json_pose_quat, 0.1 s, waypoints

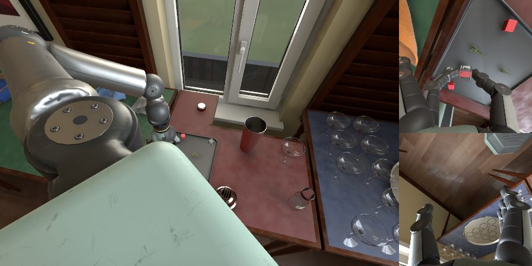R 423 -540 1083, 0 0 -100, 0 100 0, 126, tips 0 -75 145, 23 74 147, 0 74 147, -23 74 147. L 245 467 814, -1 0 -100, 92 -38 -1, 19, tips 0 20 145, 23 -99 132, 0 -17 146, -23 -99 132. Base. Head 52 53. Camera 97 58 1480, 37 47 -80, 79 -62 0
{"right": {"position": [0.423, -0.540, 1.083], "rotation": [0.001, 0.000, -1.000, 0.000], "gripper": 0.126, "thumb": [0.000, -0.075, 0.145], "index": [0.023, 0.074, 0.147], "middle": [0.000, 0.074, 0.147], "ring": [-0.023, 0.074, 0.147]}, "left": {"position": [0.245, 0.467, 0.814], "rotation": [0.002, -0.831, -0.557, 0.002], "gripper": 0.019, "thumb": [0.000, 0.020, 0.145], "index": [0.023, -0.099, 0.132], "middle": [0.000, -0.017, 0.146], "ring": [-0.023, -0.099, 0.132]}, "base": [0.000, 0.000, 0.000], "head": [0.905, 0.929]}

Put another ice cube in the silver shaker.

{"left": {"position": [0.267, 0.455, 0.840], "rotation": [0.004, -0.831, -0.556, 0.004], "gripper": 0.005, "thumb": [0.000, 0.012, 0.142], "index": [0.023, -0.096, 0.135], "middle": [0.000, -0.005, 0.142], "ring": [-0.023, -0.096, 0.135]}, "base": [0.000, 0.000, -0.001], "head": [0.899, 0.929]}
